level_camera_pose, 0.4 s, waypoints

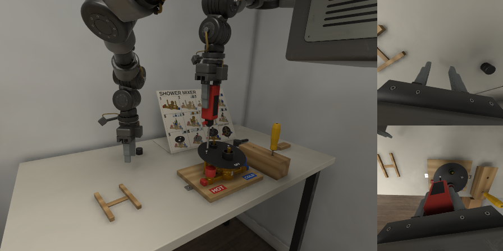R 73 114 638, 0 100 0, 65 0 76, 42. L -199 325 672, 0 100 1, 4 -1 100, 44. Base. Camera 386, 1 29 96, 100 -4 0
R518529409500600500565500576042 L450581418500600501504499600044 B500500500

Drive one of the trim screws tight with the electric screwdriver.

R518527409500600500565500576032
